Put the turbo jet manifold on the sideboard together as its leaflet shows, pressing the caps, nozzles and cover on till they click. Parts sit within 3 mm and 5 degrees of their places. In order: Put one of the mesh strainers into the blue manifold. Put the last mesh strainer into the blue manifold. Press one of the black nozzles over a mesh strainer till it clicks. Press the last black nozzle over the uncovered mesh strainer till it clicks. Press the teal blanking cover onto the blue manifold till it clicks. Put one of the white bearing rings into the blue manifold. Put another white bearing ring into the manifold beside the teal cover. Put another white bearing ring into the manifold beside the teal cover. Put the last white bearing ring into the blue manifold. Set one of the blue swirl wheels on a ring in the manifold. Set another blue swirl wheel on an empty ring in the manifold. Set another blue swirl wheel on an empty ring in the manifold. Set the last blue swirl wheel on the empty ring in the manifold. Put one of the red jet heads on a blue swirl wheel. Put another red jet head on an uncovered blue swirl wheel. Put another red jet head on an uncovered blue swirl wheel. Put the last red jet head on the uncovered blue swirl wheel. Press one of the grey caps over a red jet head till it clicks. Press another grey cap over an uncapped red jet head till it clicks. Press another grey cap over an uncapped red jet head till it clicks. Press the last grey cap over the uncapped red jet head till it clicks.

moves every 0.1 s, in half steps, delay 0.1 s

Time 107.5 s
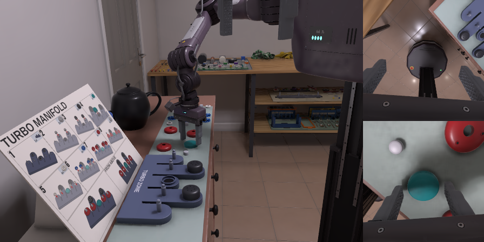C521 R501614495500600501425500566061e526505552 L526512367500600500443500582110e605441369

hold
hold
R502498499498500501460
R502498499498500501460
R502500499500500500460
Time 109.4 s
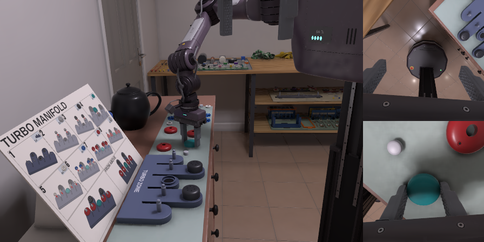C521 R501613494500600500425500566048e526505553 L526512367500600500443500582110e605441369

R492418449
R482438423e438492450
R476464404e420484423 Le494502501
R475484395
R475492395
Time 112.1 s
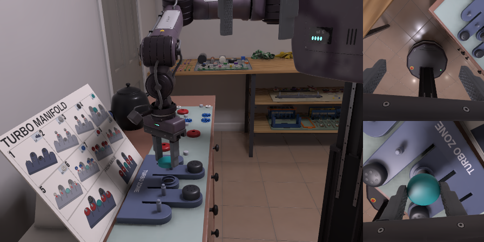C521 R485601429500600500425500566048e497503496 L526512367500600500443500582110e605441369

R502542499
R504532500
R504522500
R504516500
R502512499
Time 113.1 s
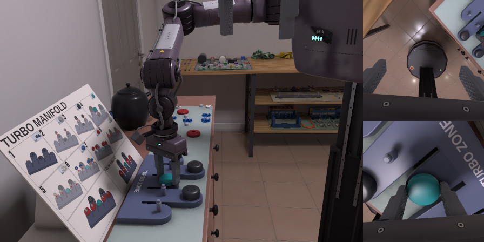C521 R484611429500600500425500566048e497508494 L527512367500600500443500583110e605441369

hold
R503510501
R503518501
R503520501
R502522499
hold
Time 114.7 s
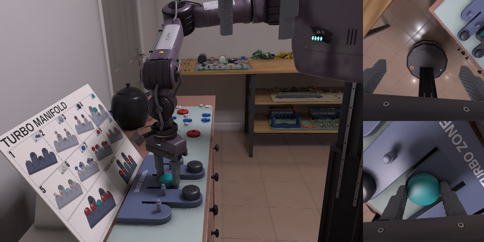C521 R484612429500600500425500566048e497508494 L526512367500600500443500582110e605441369

hold
R503494501e499494494
R504466505e498478501
R504440514
R505432542
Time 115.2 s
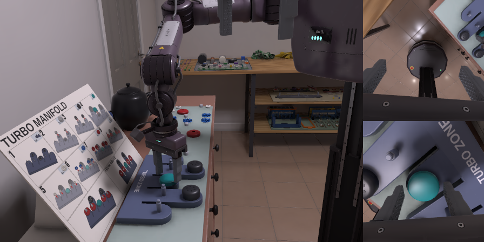C521 R484605430500600500425500566058e497504496 L526512367500600500443500583110e605441369

R509440572500500500497
R509458594
R510478605
R511492608
R510498606
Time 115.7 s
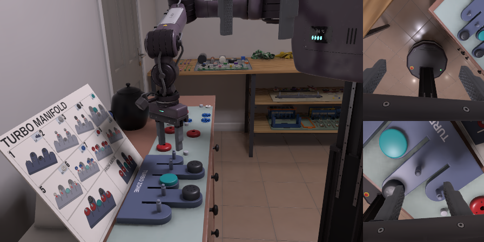C521 R486596452500600500425500566057e501500517 L526512368500600500444500583110e605441369

R510500605501500502494
R512500606501500502490
R513498607
R510498606502500499497
R509498607
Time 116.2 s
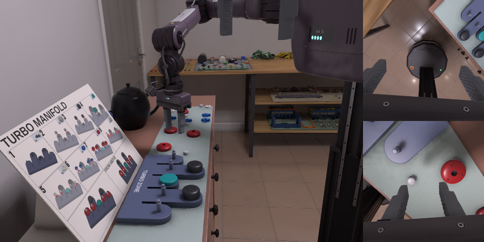C521 R489596485500600500425500566042e520503547 L526512367500600500443500582110e605441369

R509500607500500500497
R506500606e579514553
R506498606e574514542
R506498606e569502536
R506500606e557486526
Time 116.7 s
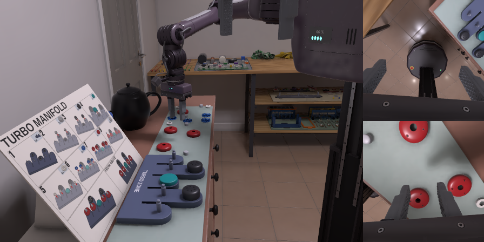C521 R490596512500600499425500566039e539505560 L526512367500600500443500582110e605441369

R504498607e547474519 Le491502504
R500496607
R500498607
R500500607
R500498607
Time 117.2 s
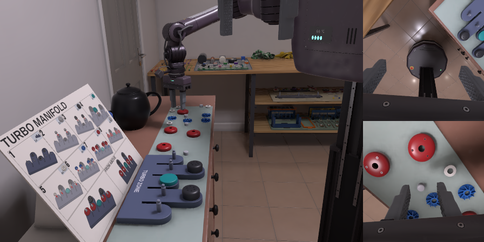C521 R490596545500600499425501566039e556500566 L526512367500600500443500582110e604441369

R499498605e506478499
R500498607
R498498607
R497498606
R500500607
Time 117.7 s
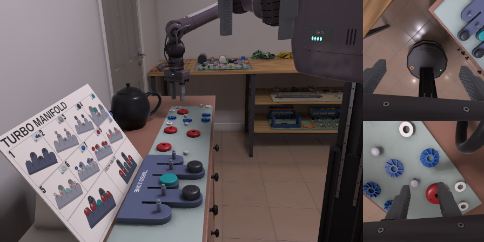C521 R489596572500600499425500566039e557496566 L526512367500600500443500582110e604441369

R499504605
R498512603
R500530587
R501544569
R499542539
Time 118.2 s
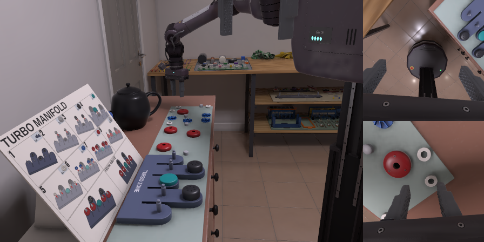C521 R488603600500600499425501566039e544499563 L526512368500600500443500583110e604441369

R501534513
R504518500
hold
hold
hold
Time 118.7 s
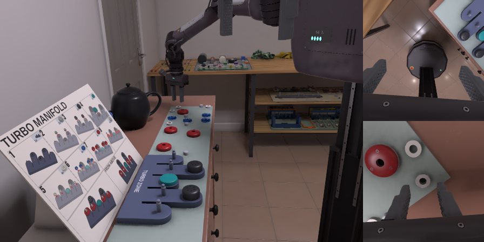C521 R488608602500600500425500566039e542501562 L526512367500600500443500582110e605441369

R501522497
R501542497
R501538497
R504524498
R506510498
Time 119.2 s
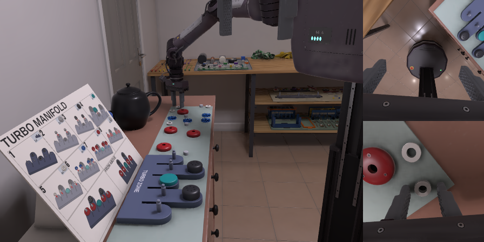C521 R487615602500600500425500566039e538503560 L526512367500600500443500583110e604441369

hold
hold
R504498498500500500480
hold
hold
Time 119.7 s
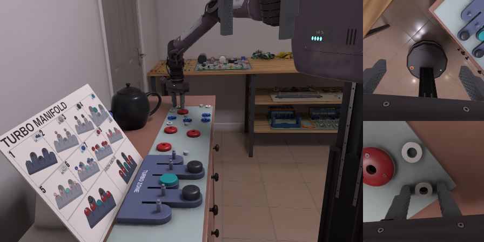C521 R488616602500600500425500566039e537503560 L526512367500600500443500582110e605441369

hold
hold
hold
hold
hold
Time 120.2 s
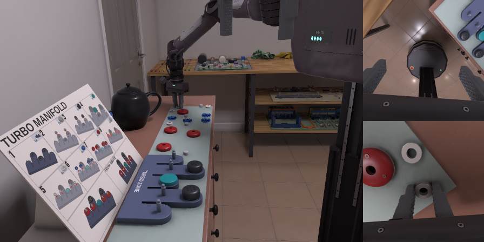C521 R488616602500600500425500566025e537503560 L526512367500600500443500582110e605441369

R504466498
R503436492
R506422469
R506424443
R505440420
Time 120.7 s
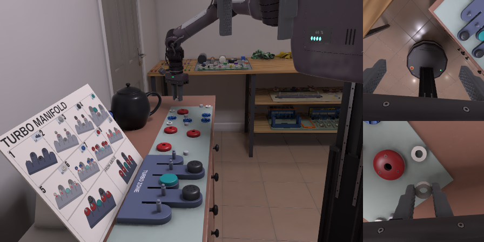C521 R488601596500600500425500566025e548497564 L526512368500600500443500583110e605441369

R504464403
R503484394
R504496392
R504500392
R507498393500500500500e501512502
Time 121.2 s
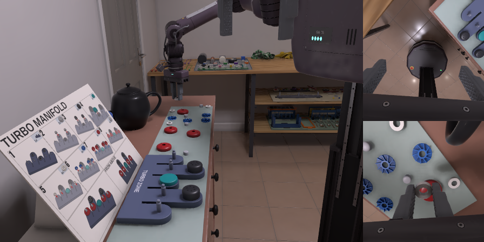C521 R488597567500600500425500566025e555495566 L526512367501600500443500582110e604441369

R507498393
R505498394
R505498394
R504498392
R503500394
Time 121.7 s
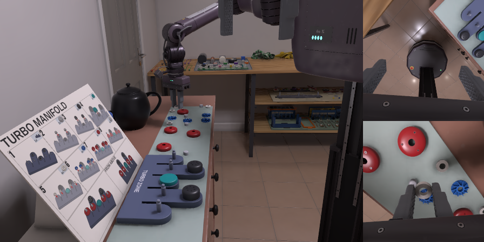C521 R489597541500600501425500566025e553497566 L526512367500600500443500583110e604441369

R503498394
R505498394
R504498392
R502498393
R501498395
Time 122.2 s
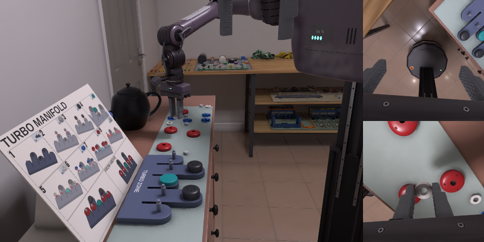C521 R489597511500600500425500566025e539500561 L526512367500600500444500583110e604441369

R500498393
R499498394
R499498394
R499498394e428516428
R497498395e431510420
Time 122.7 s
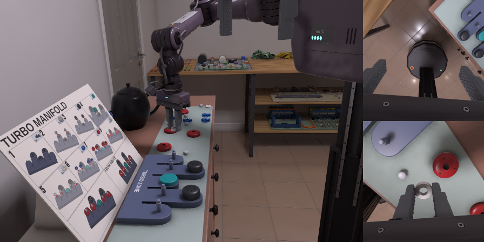C521 R488597479500600500425500566025e516506543 L526512367500600500443500583110e605441369

R497498395e438510415
R497498395e445510411
R496498393e448494403
R495498396e454482398 Le493502505
R494496394e463476392
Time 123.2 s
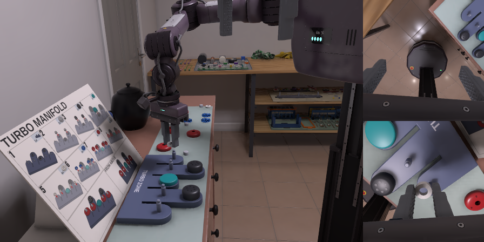C521 R486597453500600500425500566025e503507523 L526512367500600500443500582110e605441369

R494498394e472480388
R495498396e484486391
R495496396e491484391
R494498394e500492387
R495500396
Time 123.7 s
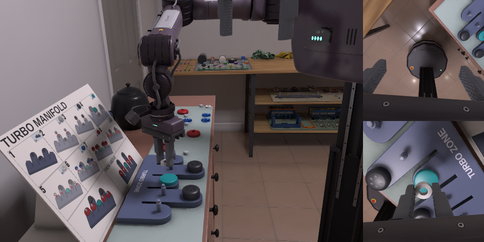C521 R483597420500600500425500566025e497501488 L526512367500600500444500583110e605441370

R496504398
R498512408
R498520425
R499524452
R500524480
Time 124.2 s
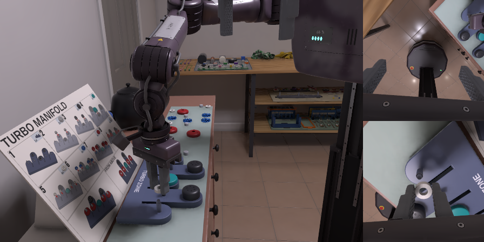C521 R482601398500600501425500566025e502504466 L526512367500600500443500583110e605441370

R501514497
R502504504
hold
hold
hold
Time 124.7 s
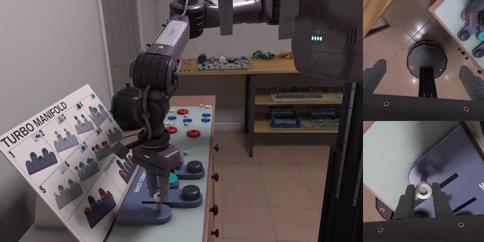C521 R481603397500600500425500566025e503507463 L526512367500600500444500583110e605441369

hold
hold
R502498504
hold
hold
hold
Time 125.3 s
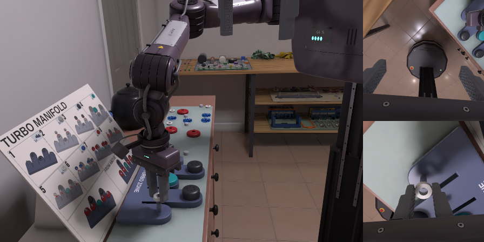C521 R481603397500600500425500566025e503507463 L526512367500600500443500583110e605441369

R502500499
R499502498
R500506500
R503510501
R503510501
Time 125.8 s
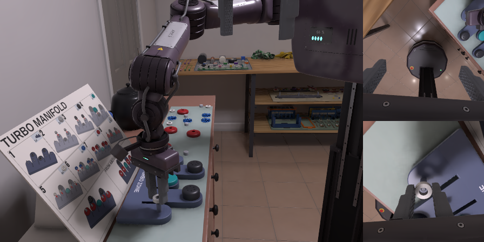C521 R481605397500600500425500566025e504507462 L526512367500600500443500583110e605441369

R503510503
R503514503
R503520503
R503522501
R503520501500500500510
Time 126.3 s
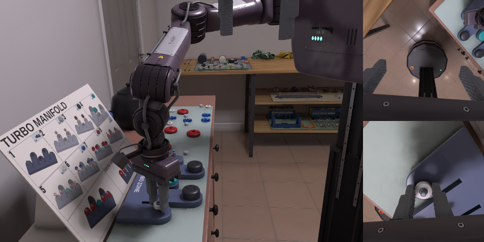C521 R481610397500600500425500566025e505511461 L526512367500600500443500583110e605441369

R503512501500500500509
hold
hold
R503498503
hold
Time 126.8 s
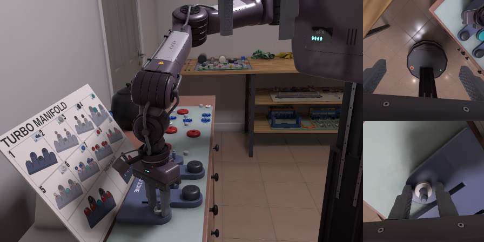C521 R481612397500600500425500566034e505512460 L526512367500600500444500583110e605441369

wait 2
R503468501
R503436507e491460510
R509426535500502500500
R516438569500504500500e469454574
R521460591500506500500e471460591
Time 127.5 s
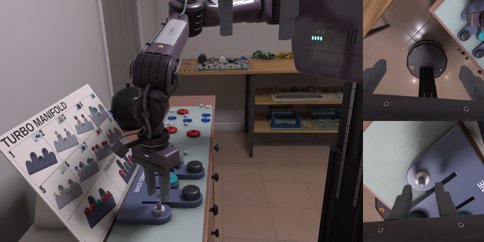C521 R481601399500600500425500566034e502505466 L526512367500600500443500582110e605441369

R525482605500506500500e479476598
R524494607499506498500e488488599
R524498607501508497500
R526500606502508499500
R527498604500506500503
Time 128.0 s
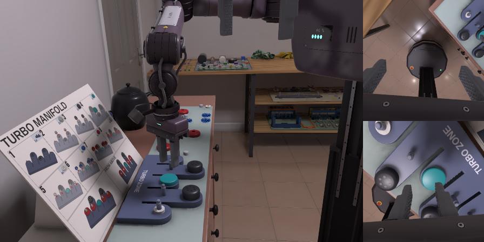C521 R487596427500600500429500571034e497498495 L526512368500600500443500583110e605440369

R527498604500506500500
R526498606502506499500
R526500606502506499500
R525500605500506500500
R524498603500506500500 L504500498
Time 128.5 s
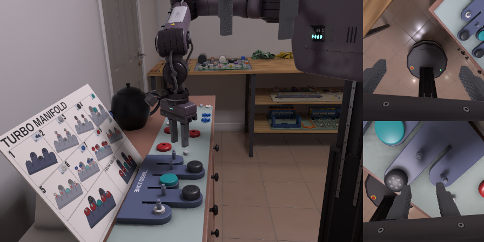C521 R494596459500600500434500575037e507500530 L526512368500600500443500583110e605440369

R525498605502506499500
R525498605502506499500
R525498605500506500500
R525498605500506500500e598522578
R525500605500506500500
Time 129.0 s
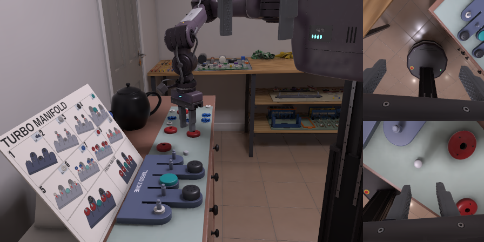C521 R500596488500600499439501579037e530504555 L526512367500600500444500583110e605441369

R527500604500506500500e601508555
R527498604502508499500e594486543
R525498605503508501500e587466530
R523498605501506502500e585458520
R523498605501506502500e582470513
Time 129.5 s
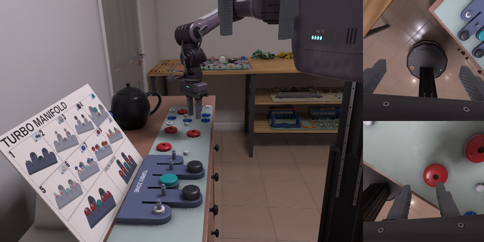C521 R506596515500600500443500582037e553502566 L526512367500600500443500582110e605441369

R523500605500506500500e577482508
R523498605500506500500e573486504
R525498605500506500500
R525498605502506499500
R525498605502506499500
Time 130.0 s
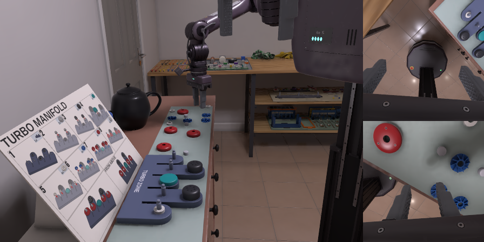C521 R512596544500600499448501585037e575495568 L526512368500600500444500583110e604442370

R527500604501506502500e533492495
R525500605501508502500e529494496
R525498605500508500500e514496498
R525500605500506500500
R524506603500506500500
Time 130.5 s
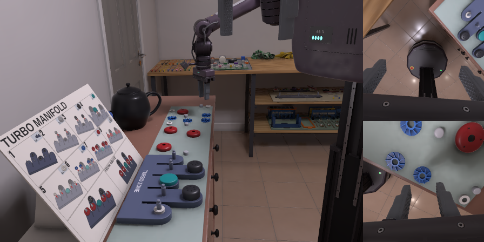C521 R518596573500600499454501589037e584492567 L526512367500600500443500582110e604441369

R523514601502506499500
R522530586503506501500
R517544566501506502500
R511542537
R503534512
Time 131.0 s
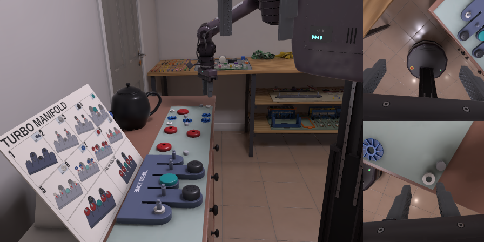C521 R524603598500600499459501591037e580494567 L526512367500600500443500583110e604441369

R502518499
hold
R504498498
hold
hold
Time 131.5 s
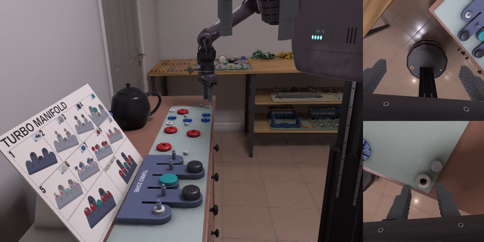C521 R524608600500600500459500591037e578497568 L526512367500600500443500582110e604441369

hold
hold
R503500497
hold
hold
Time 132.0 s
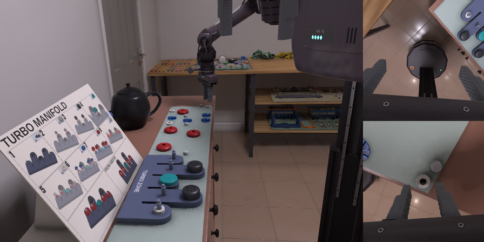C521 R524608600500600500459500591037e578497568 L526512367500600500443500583110e604441369

hold
R503518501
R503538501
R500538500
R502528499
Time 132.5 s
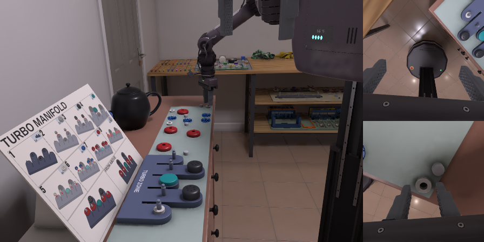C521 R524614600500600500459500591037e575500568 L526512367500600500443500582110e604441369

R504514498
hold
hold
R503496501500500500483
R503498501
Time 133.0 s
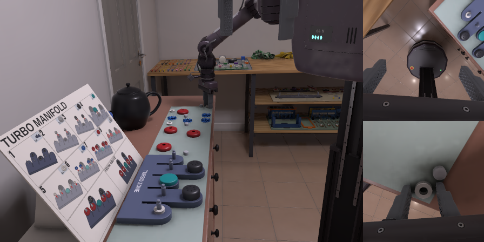C521 R524616600500600500459500591037e575501568 L526512367500600500443500582110e604441369

R502500499
hold
hold
hold
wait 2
R502466499500500500505e511490500
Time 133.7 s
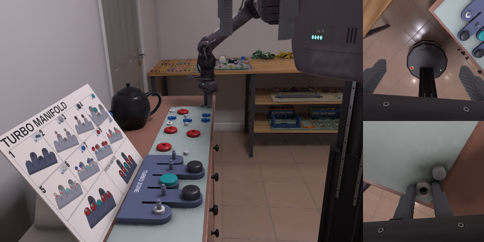C521 R524616600500600500459500591024e575501568 L526512367500600500443500583110e604441369

R501432493
R499420468500498500500
R491422439500494500500
R485444413500492500500
R480470398500494500500
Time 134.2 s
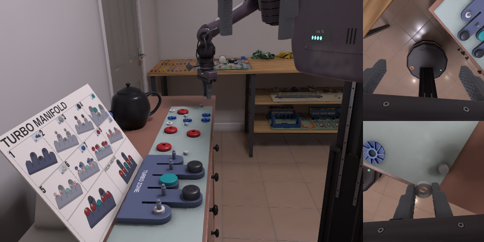C521 R522599591500600500456499590024e583492567 L527512367500600500443500582110e604441369

R478488392500494500500e504504500
R478496392498492501500e494512502
R478498392498492501500e480514504
R480498391500494500500e467512505
R479498389500494500500e457514505
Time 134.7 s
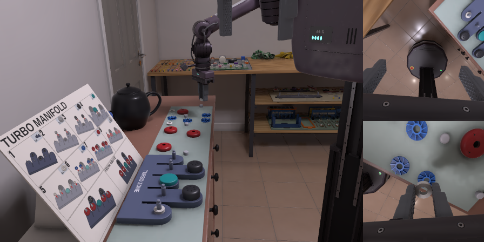C521 R515597561500600500451499587024e580494567 L526512367500600500443500583110e604441369

R480498391497492499500e448514505
R480500391497492499500e443518505
R480500391500494500500
R480498391500494500500
R480498391500492500500
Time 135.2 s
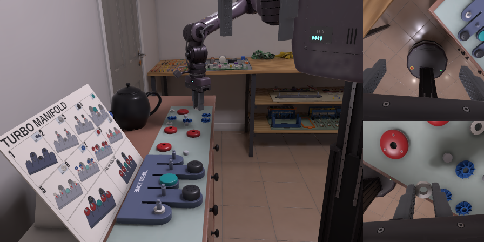C521 R509597531500600500445500584024e563498568 L526512367500600500443500582110e604441369

R478498392500492500500
R478498392498494501500
R481498393498494501500
R480498391500492500500
R480498391500492500500
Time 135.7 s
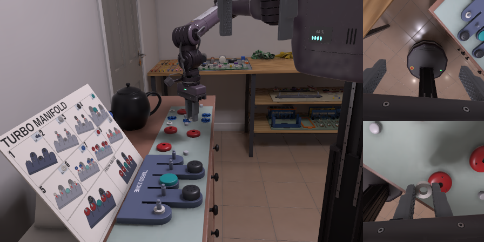C521 R503597504500600500440500580024e541501561 L526512367500600500443500583110e604441369

R480498391498494501500
R478498392500494500500
R478498392500492500500e412508409
R480498391498492501500e423500407
R480496391499494503500e434502402
